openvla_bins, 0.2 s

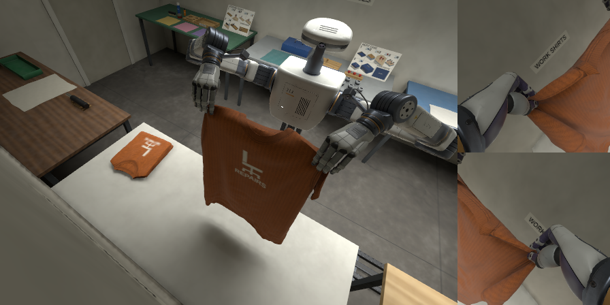R -63 -141 674, -12 87 48, -10 47 -88, 0, tips 16 41 124, 22 52 126, 4 47 126, -12 47 122, -28 49 110. L 246 28 565, -38 72 57, 76 -11 64, 0, tips 12 -43 124, 21 -51 126, 2 -50 127, -12 -46 121, -27 -49 109. Base. Camera 1183, 7 -63 -77

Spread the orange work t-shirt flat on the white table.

128 128 128 128 128 128 0 128 128 128 128 128 128 128 128 128 128 128 128 128 128 128 128 128 128 128 128 128 0 128 128 128 128 128 128 128 128 128 128 128 128 128 128 128 128 128 128
